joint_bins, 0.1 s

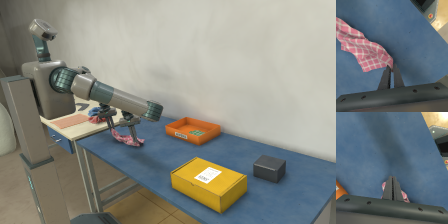R joints 56 37 -89 124 50 -89 37, 448 -137 74, 12 0 -99, -76 64 -9, 2. L joints 81 35 -122 125 54 -67 -27, 449 164 74, 12 0 -99, -78 62 -9, 10. Torso joints 823. Base. Camera -361 -1502 751, 60 74 -31, 75 -66 -11

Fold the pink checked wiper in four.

125 128 125 130 123 128 131 8 124 129 127 130 122 128 131 10 128 128 128 128
